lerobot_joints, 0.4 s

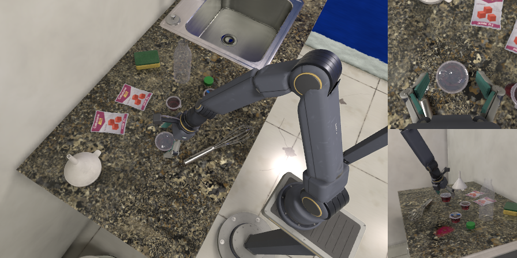R joints 19 33 20 120 60 14 74, 555 73 40, 37 38 -85, 71 -70 0, 96. Camera 318 311 821, 22 -38 -90, -79 -61 7
{"j1.pos": 18.8, "j2.pos": 33.2, "j3.pos": 20.4, "j4.pos": 119.5, "j5.pos": 60.0, "j6.pos": 14.5, "j7.pos": 74.2, "grip.pos": 100}

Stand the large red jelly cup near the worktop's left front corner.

{"j1.pos": 19.6, "j2.pos": 35.1, "j3.pos": 21.8, "j4.pos": 119.0, "j5.pos": 61.1, "j6.pos": 12.8, "j7.pos": 72.5, "grip.pos": 69}
